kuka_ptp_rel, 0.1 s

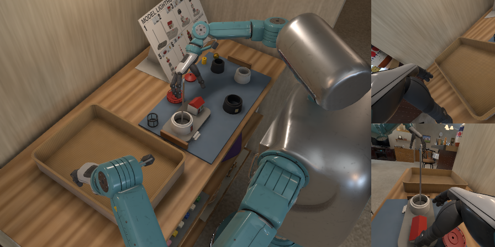R joints 86 40 -81 76 124 -69 -25, 510 -127 121, -49 24 -84, 46 89 -1, 93, tips 16 -8 124, 21 100 125, 4 101 126. L joints 11 82 24 121 78 -83 28, 443 422 247, 0 0 -100, -100 0 0, 96, tips 15 12 123, 21 -106 124, 4 -106 125. Torso joints 251. Base. Camera 85 647 975, 32 -56 -77, -84 -53 4

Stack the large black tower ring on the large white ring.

R: PTP_REL {A1 0.18, A2 6.13, A3 -0.79, A4 6.87, A5 0.37, A6 2.82, A7 2.42}
R: GRIP(93.6)
L: PTP_REL {A1 -0.01, A2 -0.01, A3 0.01, A4 0.09, A5 -0.03, A6 -0.02, A7 0.08}
